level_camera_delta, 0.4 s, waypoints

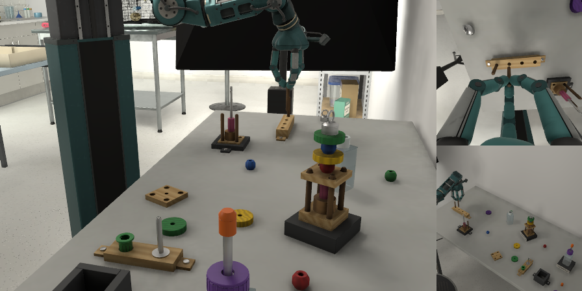R 194 238 1216, 0 100 0, -77 0 -63, 4, tips 0 -10 152, 8 5 152, -10 6 152. Base. Camera 372, 0 33 94, 100 1 0

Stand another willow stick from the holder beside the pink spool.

R500489500500500500496t500508496i489494494m510494494 B500500500
